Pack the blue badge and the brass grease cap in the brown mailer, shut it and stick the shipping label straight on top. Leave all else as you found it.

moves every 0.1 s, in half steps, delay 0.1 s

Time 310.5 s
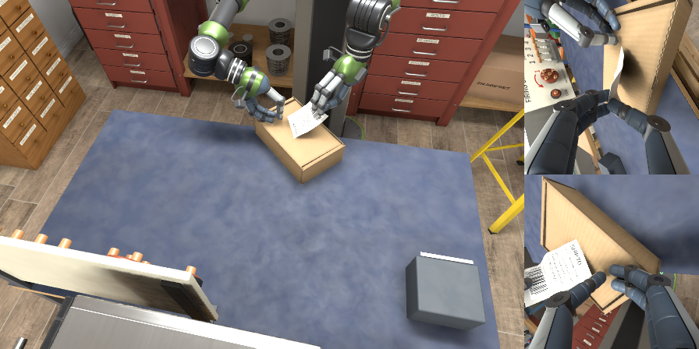C556 R503669417547587485416549523005t500484645i512506643m488506643e488607508 L532655409442565451556576534000t500502640i512493644m488492645e606606498

Ri500523508m500523507
Ri500525509m500525508
Ri500527509m500527508
Ri500528509m500529508
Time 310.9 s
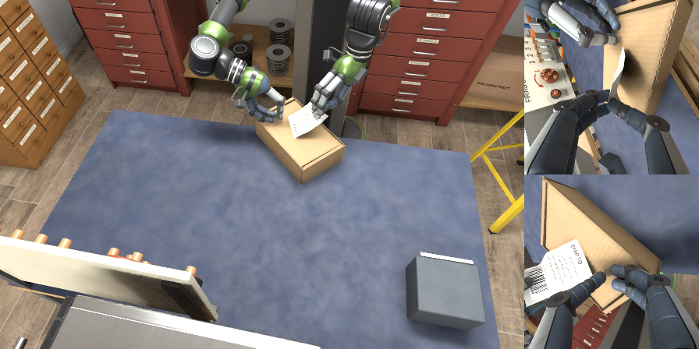C556 R503669417547587485416549523005t500484645i512506643m488506643e488607508 L532655409442565451556576534000t500502640i512493644m488492645e606606498

Ri500530509m500531508 L501502494
R510534499i500532509m500532508 L499502490
Ri500533509m500534508 L499504490
Ri500535509m500535508
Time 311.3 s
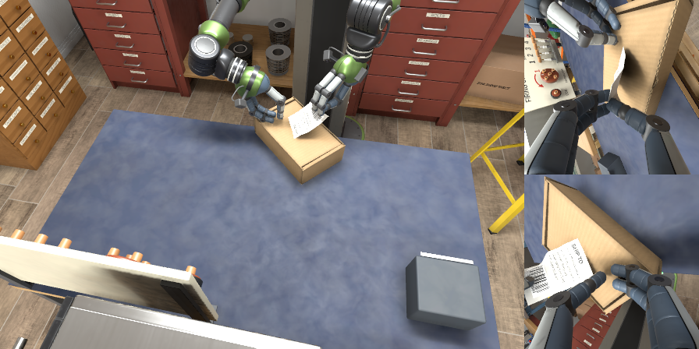C556 R503669417547587485416550523007t500484645i512508644m488508644e488607508 L532655408442565451556576534000t500502640i512493644m488492645e606606498

Ri500535508m500536508 Lm500523487
Ri500536508m500537507
Ri500537508m500538507
Rm500539507
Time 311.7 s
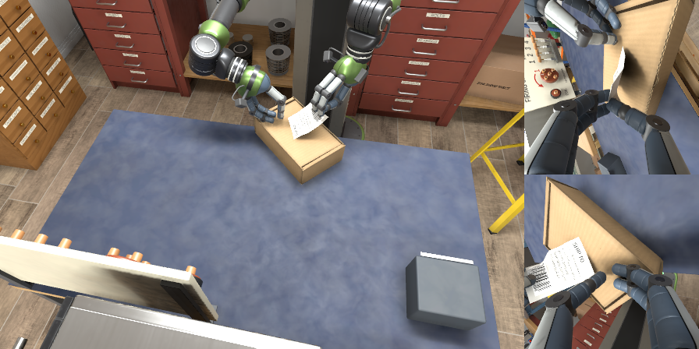C556 R503668417548587485416550523008t500484645i512509644m488509645e488607508 L532656408442565451556576534000t500502640i512493644m488492645e605606498

R506534501i500537507m500539507 L499496492t500485492i500517491m500520489
R506524501i500538507m500540506 L501486490t500491496i500513494m500515492
R504514500i500538506m500540506 L503474488t500495499i500510496m500512495
R500508500i500538506m500539505 L503466488500498500500t500497500i500507497m500510496
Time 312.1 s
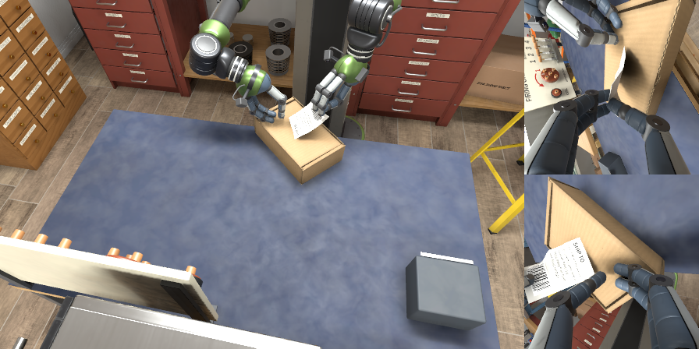C556 R504668417548587485416550523012t500484645i512513646m488513646e488607508 L532654408442565451556576534000t500502640i512493644m488492645e605606498

R498508502m500537504 L499466488496492502500t500498500i500506497m500508496
R494510503 L491474491491484505500t500499500i500504498
Ri500531503m500532503 L481484494485476508500t500499500m500507496
Rm500529502 L472496495479468512500t500499500i500502499m500503499
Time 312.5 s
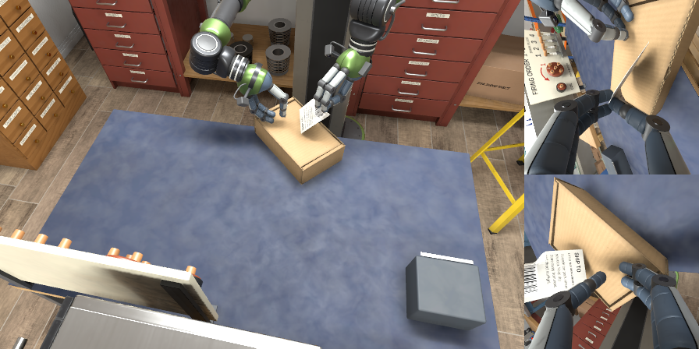C556 R505666417548586486417550523019t500484645i512520649m488521648e488607508 L533649406443563446553578535000t500504642i512495644m488495643e606606498

R488518501i500527502m500527502 L468504494474462513500i500501500m500500501
R477518489502496500500i500525502m500525502 L464510494472458515500
R468520476502492500500i500522502m500521503 L464510494472456515500
R460518463502488500500i500521502m500520503 L462512494472456517500t500500501i500500501
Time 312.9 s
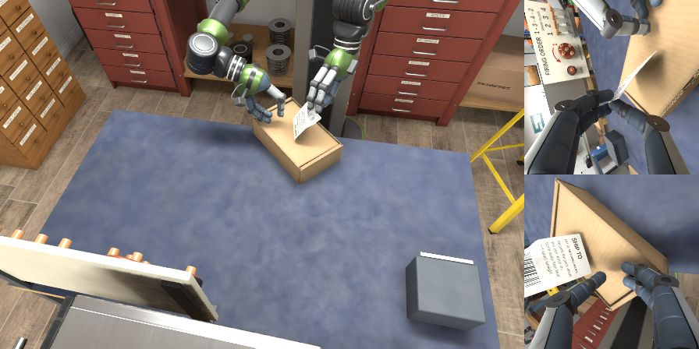C556 R502666416548586486416550522022t500484645i512522649m488524648e488607507 L528649404453550427539586533000t500505643i512494644m488494645e609606498

R459520457502486500500i500519502m500518503 L463512492472456517500m500501500
R459518451502486500500i500518502m500516503 L463512492472456517500t500499500
R460518447500486500500i500517503m500515503 L463512490474456515500t500500501m500500501
R462518445500486500500i500516503m500514503 L463512492474456515500
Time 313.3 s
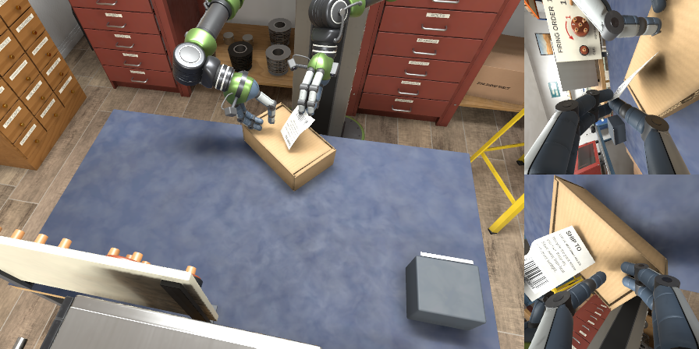C556 R496666409549586491415550516021t500484645i512521648m488522648e483605496 L522651403471533410523594526000t500505644i512494645m488494645e608606494

R466516446500486500500i500515503m500513503 L463512490474456515500
R470516444500488500500i500514503m500512503 L463510492474458515500t500499500m500501500
R472516442500488500500i500514503m500512503 L467508492476462513500i500501500
R476516445500488500500i500513503m500511503 L475508493481470512500m500502499
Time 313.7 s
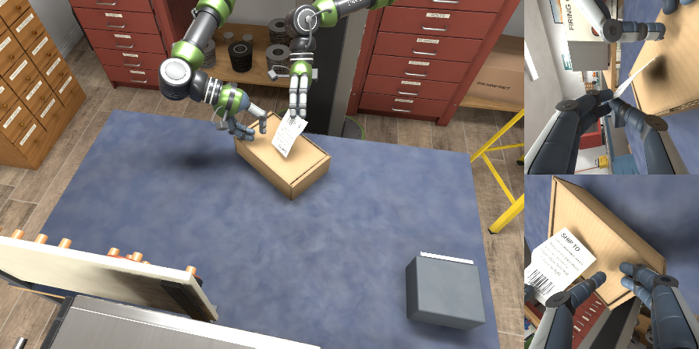C556 R491666401550586495414550510018t500484645i512519647m488520648e478600483 L517652401492516402510598516000t500505644i512494645m488494646e598607487

R481514454498488500500m500511504 L483506494485478508500
R491512469i500514504m500511504
R498512486i500514504m500511504 Lt500498499i500502499
Ri500513504m500511503
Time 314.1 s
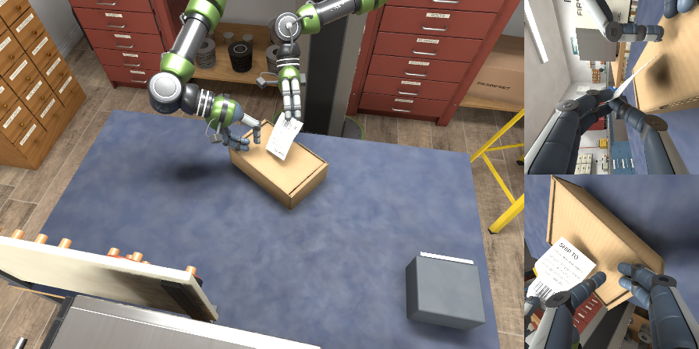C556 R488667394550586497414551505016t500484645i512517647m488517648e473593470 L514653400504508400504600508000t500505644i512494646m488494646e589607484

hold
Ri500513503m500510503
R504512500500500500500m500510502 L500500500
Ri500512503 Lt500499500i500501500
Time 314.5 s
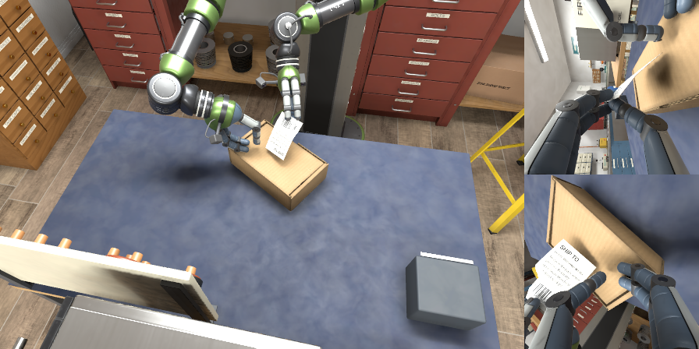C556 R487667393550586497414550504016t500484645i512517648m488517648e473592469 L514653400504508400504600508000t500505644i512494645m488494646e589607483

Rm500509502 L500500502
Ri500512503 L500500504
Rm500509502 L502500504t500498499i500502499
Rm500508502 Li500503499m500503499
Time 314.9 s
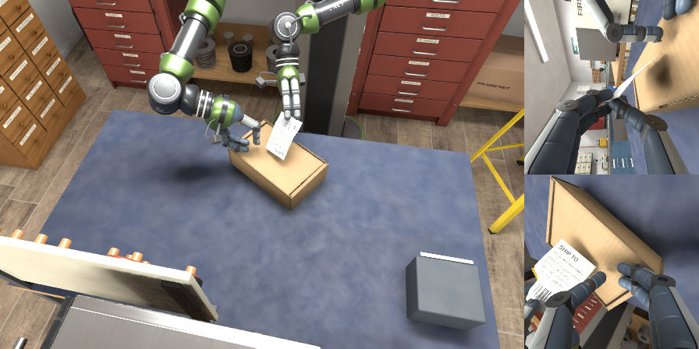C556 R487667393550587497414550504015t500484645i512516647m488517648e473592469 L514652401504508400504600508000t500505645i512494646m488494646e589607484

Ri500511503 Lt500497498
hold
Li500503499
Ri500511502m500507501
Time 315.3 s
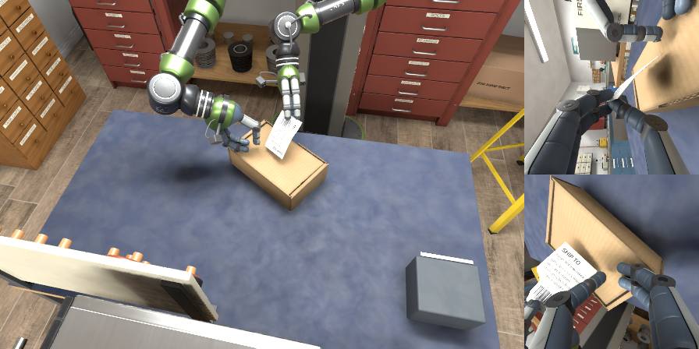C556 R487667393550587497414550504015t500484645i512516647m488516647e473592469 L514652401504508400504600508000t500505644i512494646m488495646e589607484

R504502502
R504488502500500500500
R502476500500506500500i500510503m500506502 L497500494504496504500
R500466500500516500500m500504501 L492500485511490511500
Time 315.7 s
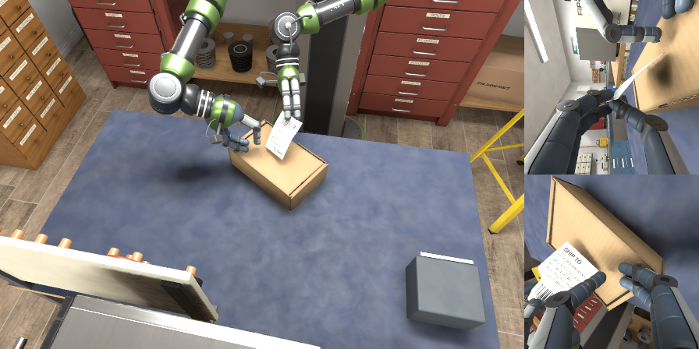C556 R488666393550587497413550505019t500484645i512520648m488520648e473593470 L514653401504508400504600509000t500505644i512495646m488495646e589607484

R498466500500526500500i500501500m500496499 L487500476516484518500
R498468500500532500500i500492498m500494498 L485502474518482520500
R498476500500532500500i500491497m500494498 L483502472518484518500t500497499
R498482498500528500500i500492498m500496499 L483504472517486514500
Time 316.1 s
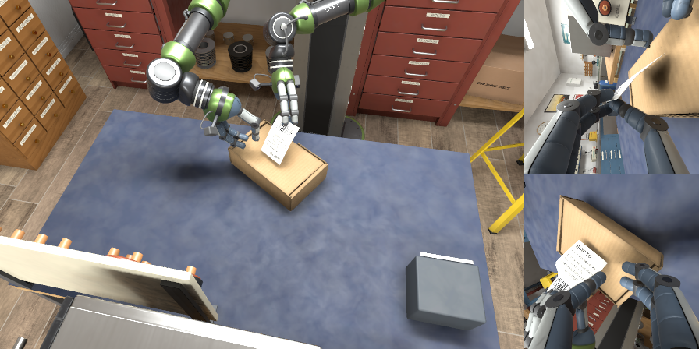C556 R487661392549587491415550517018t500484645i512521648m488518647e475597477 L512653397511517402494598517000t500505644i512495646m488495645e585606482

R498488498500520500500 L479504471513492508500
L479506473510496503500
L482510480508498497500
R502498502 L489516489509500493500
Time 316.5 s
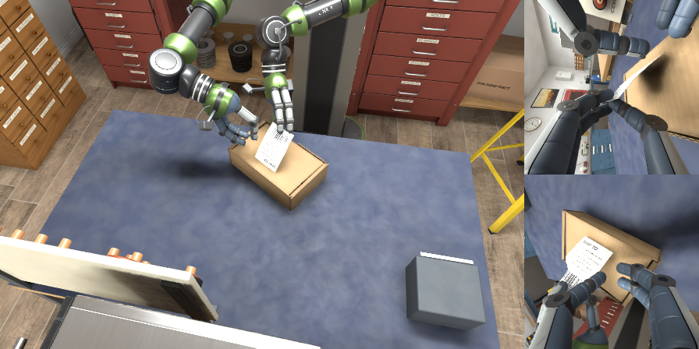C556 R487659392547587486417550526014t500484645i512515647m488515646e477600483 L508654392515525404489597523000t500505644i512495646m488495646e579605478

L500522500512500487500
L507524507516500486500
L511524511518500482500
L513526512523500478500
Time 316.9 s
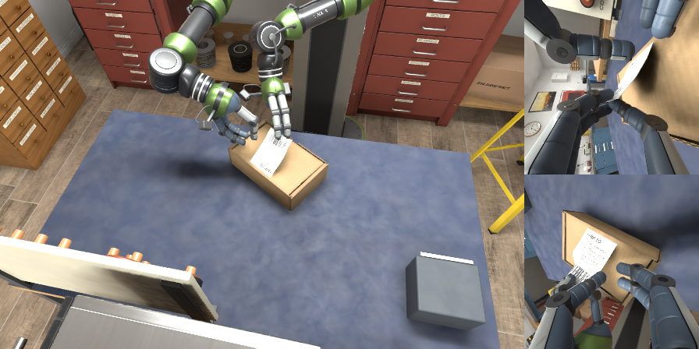C556 R486659392547587485417550526014t500484645i512515647m488515646e477600483 L508658391517530406495595530000t500505644i512495646m488495646e575604476

L511520509520500480500
L507512507
hold
hold
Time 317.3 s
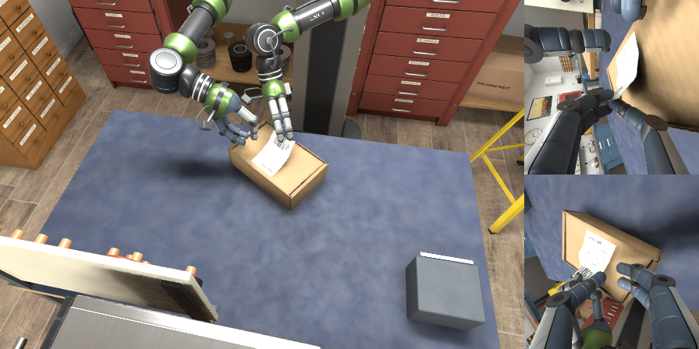C556 R486659392547587485417550526014t500484645i512515647m488515646e477600483 L509662393520538410505592539000t500505644i512495646m488495646e572603474

hold
hold
hold
L502498502
Li500503498
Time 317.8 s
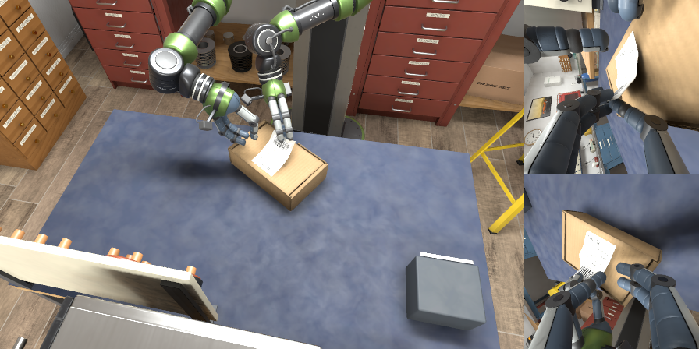C556 R487659392547587485417550526014t500484645i512515647m488515646e477600483 L509662393520538410505592540000t500505644i512495646m488495646e572603474

hold
L504498502
Lt500499500i500502500m500502500
Lm500501500
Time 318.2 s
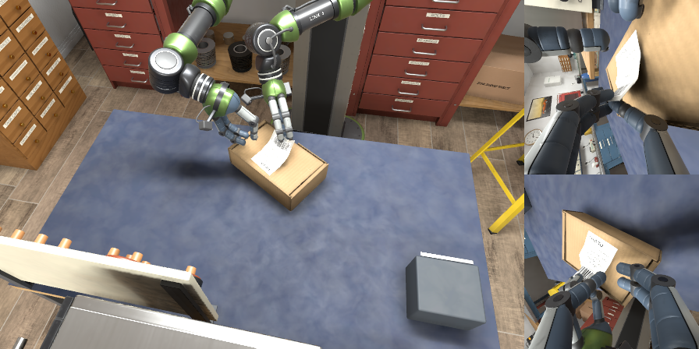C556 R487659392547587485417550526014t500484645i512515647m488515646e477600483 L510661393520538410505592540000t500504644i512495645m488495646e572603474

hold
R504500498
R515502488 L502498500500496500500m500502499
R529504477498502500500 L504498500500492500500t500498499
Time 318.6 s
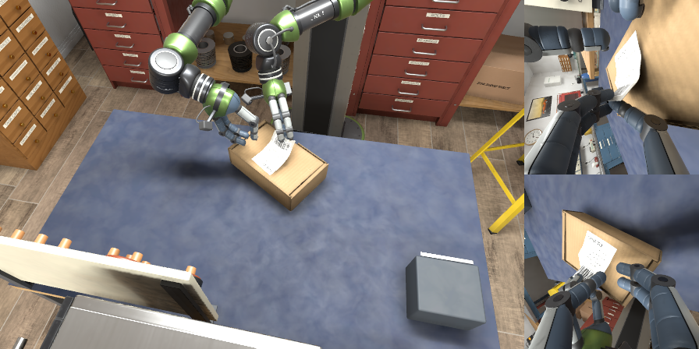C556 R487659392547587485417550526014t500484645i512515647m488515646e477600483 L510661393520538410505592540000t500505645i512495646m488495646e572603474

R542504467 L504498500498488500500
R551506460498504500500 L504498500498488502500
R553506456
R551510460500504500500
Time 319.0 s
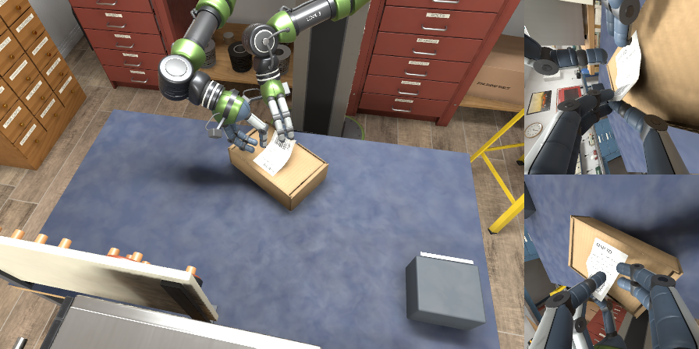C556 R493660386547587484418550527014t500484645i512515647m488515646e478599480 L510661393526538411502592539000t500505645i512495646m488495646e570602473

R540512466 L502498502500498500500
R529518479
R517522488
R511526495
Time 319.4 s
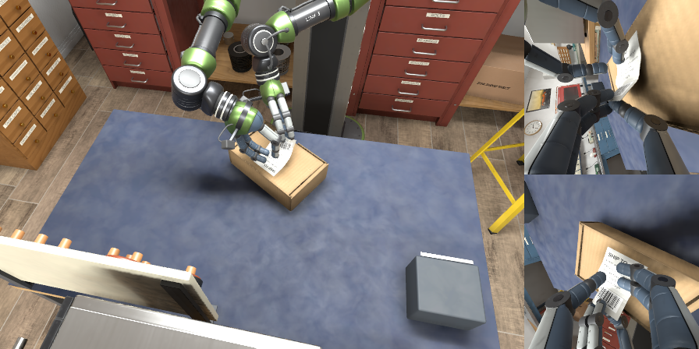C556 R499663380547587484418550528014t500484645i512515647m488515646e480597475 L510661393527538411501592539000t500505645i512495646m488495646e570602473

R504528498
R502526500 Lt500499500m500501500
R502516502 L502496500i500501500
L502494500t500501500i500499500m500499500
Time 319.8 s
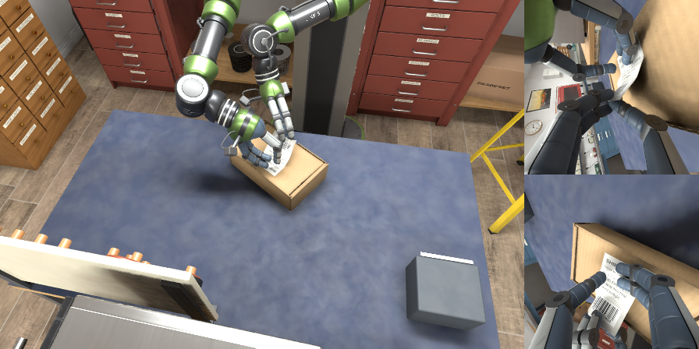C556 R500667379547587483418550528012t500484645i512513646m488514646e479595472 L510661393527538411501592539000t500505645i512495646m488495646e570602473

Ri500503501m500502501 L502492498t500502500i500497500m500498500
L504494498t500504500i500496500m500496500
Ri500505502m500503501 L511498505t500505500i500495500m500495500
Rm500504502 L519504514t500510500i500492500m500492500
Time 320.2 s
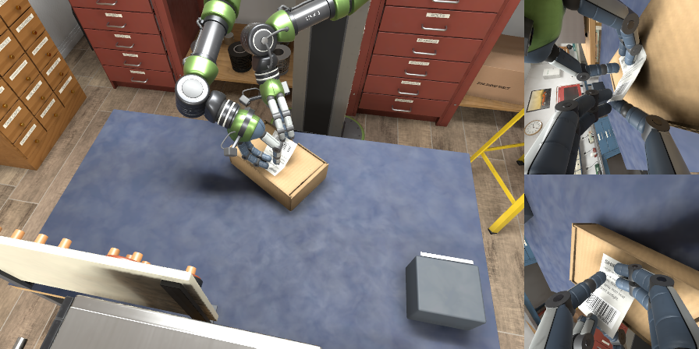C556 R500668380547587483418550528011t500484645i512512645m488512646e479595471 L510660393527538411501592539000t500508645i512492646m488492646e570602473

Ri500506502m500505502 L526508523t500510500
Ri500507503 L529508527t500508500m500495501
Ri500508503m500506502 L531504530t500503499
L533502532i500499501
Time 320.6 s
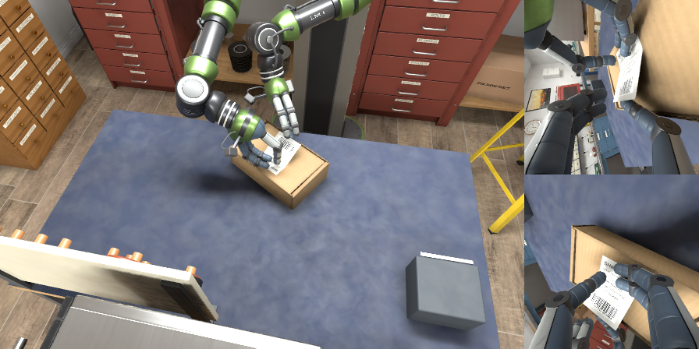C556 R500668380547587483418550528011t500484645i512511645m488512646e479595472 L513662396527538411501592539020t500522646i512485646m488486646e573603475

Ri500509503m500507503 L533500532t500497499m500499500
Ri500510503m500508503 L532500534t500496499
Rm500509503 L531498532t500495499
Ri500511504 L527500527
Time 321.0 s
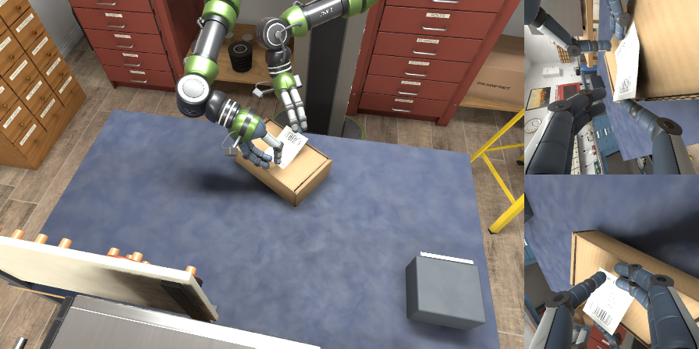C556 R500668380547587483418550528011t500484645i512512646m488513646e479595471 L519662401527538411501592539019t500520645i512484647m488485647e579605478

Rm500509503 L518500518t500498500
Ri500511504
Ri500511503
Ri500511503m500509502
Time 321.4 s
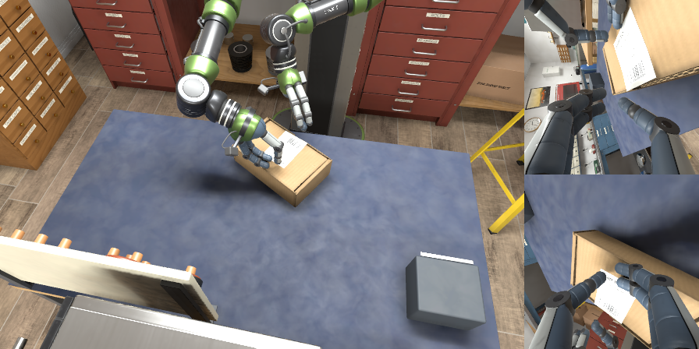C556 R500667380547587483418550528012t500484645i512513646m488514647e479595471 L521662404527538411501592539016t500518645i512484647m488484647e583606480

Ri500512503
hold
Ri500513503
hold
Rm500510503
Ri500513504
Ri500514504
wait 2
R498502504 L507496495504512496500t500505501i500494500m500494500
R498496504 L513490489511524493500t500511501i500488500m500488500
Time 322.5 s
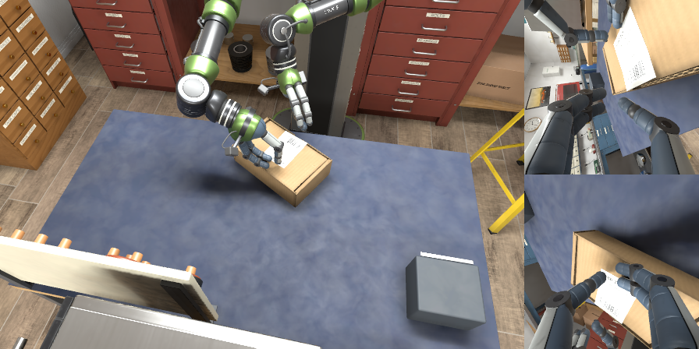C556 R501667379547587483418550528013t500484645i512514646m488515647e479595471 L521662404527538411501592539016t500518645i512484647m488484647e583606480

R500488504i500514503 L524490481519540490500t500511500
R503484506500502500500 L531492477523552489500
R509484509m500505501 L537500476529560489500
R513486514500502500500i500506501m500499500 L539506476531564491500
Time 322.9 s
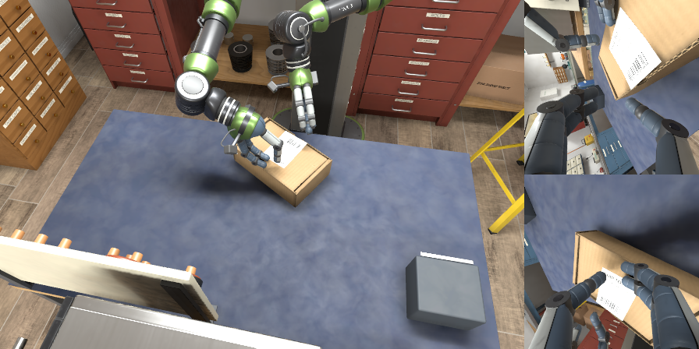C556 R500665380547587483418550529023t500484645i512524649m488523649e480596474 L525661400505549413519585549039t500529645i512473647m488473647e593607484

R517490514500502500500i500501500m500494498 L537512476533564494500m500499500
R518496516500504500500i500491498m500492498 L537516474535564494500
R520498514i500489497m500494498 L533516472537562496500
R520502516500504500500 L531514471537562496500
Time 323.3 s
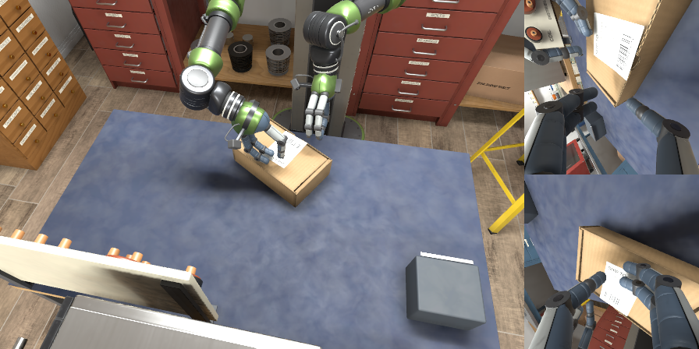C556 R503664382547587482419550530019t500484645i512522648m488517647e481598476 L530664396480563425539575553040t500529645i512472647m488472647e597607487

R519502514i500495499 L528512469534564500500
R517506514 L524512468532564504500
R513508510500502500500 L520514466525562507500
R509510507 L512518465517556508500
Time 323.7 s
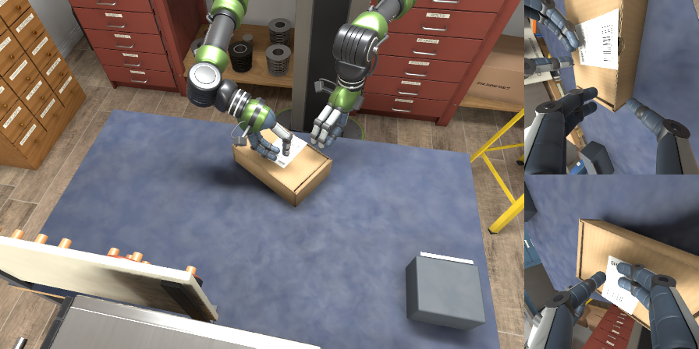C556 R506665384546587482419550531014t500484645i512516647m488515647e483600480 L534666391457576451557565550040t500529645i512472647m488472647e595607483

R506512505 L503530470509540507500
R502514504 L496540479504524504500
R502512502 L495542489
R500510502 L495536493500504500500
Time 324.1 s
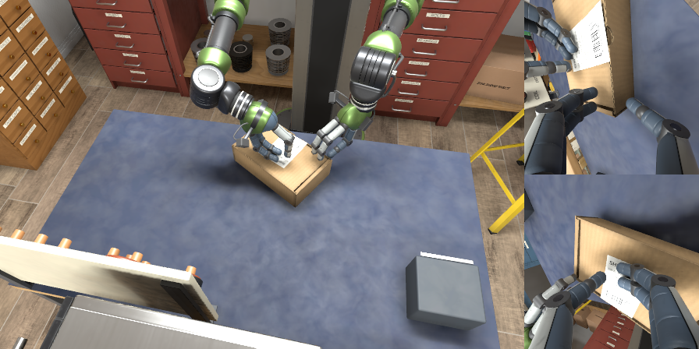C556 R507667384546587482419550532014t500484645i512515646m488515647e483600481 L534672386445576466565565540040t500529645i512472647m488472647e592606476

R498508500500502500500
R494506497500504500500 L498512500
R493506493500506500500i500503501
R491504491500508500500i500504501m500503501 Lm500501500
